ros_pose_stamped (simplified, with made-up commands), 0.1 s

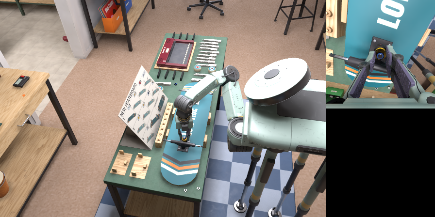R 508 -17 127, 0 0 -100, -96 -28 0, 23. Base. Camera 310 915 1346, 21 -66 -72, -97 -24 -7
pose: {position: {x: 0.5076, y: -0.0167, z: 0.1273}, orientation: {x: -0.801, y: 0.598, z: 0.000, w: 0.001}}
gripper: {position: 0.0227}
base: {forward: 0.0000, left: 0.0000, turn_left: 0.000}

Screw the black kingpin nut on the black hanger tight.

pose: {position: {x: 0.5089, y: -0.0161, z: 0.1283}, orientation: {x: -0.919, y: 0.395, z: 0.000, w: 0.001}}
gripper: {position: 0.0320}
base: {forward: 0.0001, left: 0.0001, turn_left: 0.000}
